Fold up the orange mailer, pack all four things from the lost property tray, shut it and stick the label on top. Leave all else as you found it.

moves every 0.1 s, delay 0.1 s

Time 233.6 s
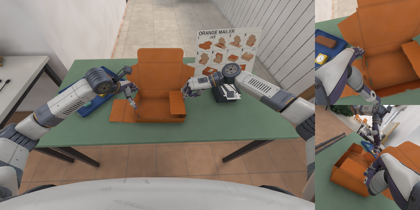C554 R537627352462593499407462500000t521543593i517559627m505543583r490540566l478539560e619581287 L474624349549586484512476404096t515527614i521379615m504379616r488378612l472382592e390596282 E500555

Rt495449522i505537496m501559535
Rt498465505i505523495m501543516
Rt499484498m501523501
Rt500494499m501510500
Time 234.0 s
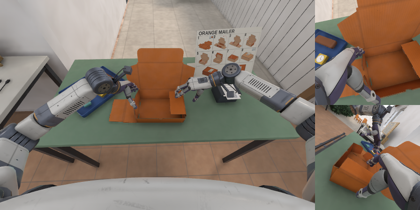C554 R537627352462593499407462500094t515491624i523602626m506600625r490540566l478539560e619581287 L474624349549586484512476404096t515527614i521379615m504379616r488378612l472382592e390596282 E500555

Rt500496499
Rm500503500
Rt500501501i500501500
R499501500500500499500t500507502i500498501m500497500r500500499l500500499
R498502500t500504501m500495500r500501500l501500500
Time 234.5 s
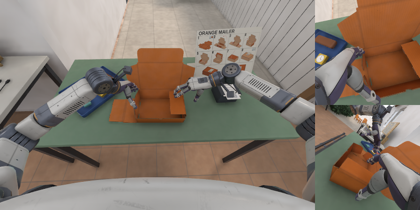C554 R537627352463593499407463500096t515490624i523603625m506606625r490540566l478539560e619581287 L474624349549586484512476404096t515527614i521379615m504379616r488378612l472382592e390596282 E500555

R497502500500500499500t500503501m500495500
R497503500500500499500t500507501i500499500m500498500r500500499l500500499
R497503500500500498500t500504500i501500499m500496500r500499500l500501500
R497503500500500498500i501501499m500495500l500500501
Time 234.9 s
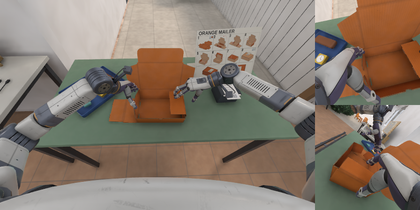C554 R536628352464593499407464500086t515498625i523597627m506600625r490540566l479539559e618581288 L474624349549586484512476404096t515527614i521379615m504379616r488378612l472382592e390596282 E500555

R497502500500500498500t500501499i501503498m500495500r500500501l500500501
R497502500t500504500i500498498m500495500
R497502500500500499500t500505500i500497498m500495500
R497503500500500499500t500505500i500496498m500495500
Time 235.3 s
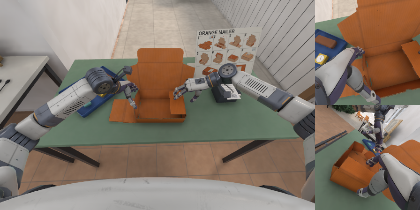C554 R535629352466594499406466500077t515501625i523593626m506593625r490540567l478539560e618581289 L474624349549586484512476404096t515527614i521379615m504379616r488378612l472382592e390596282 E500555

R497504500t500504500m500495500
R498506500500500502500t500504500i500496500m500495500
R499511500500500508500t500504500i500495500m500496500
R499515500500500514500t500504500i500495500m500495500
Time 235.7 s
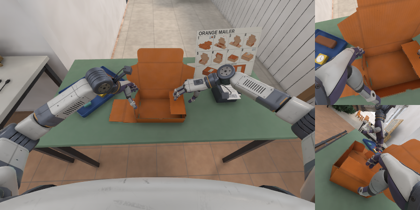C554 R534631352463593499407463500067t515506625i523588625m506587625r490540567l478539560e617583289 L474624349549586484512476404096t515527614i521379615m504379616r488378612l472382592e390596282 E500555

R499517499500500515500t500504500i500495500m500496500
R499517500500500512500t500504500i500495500m500495500
R498514500t500504500i500495500m500496500
R498511500500500500500t500504500 L500500500
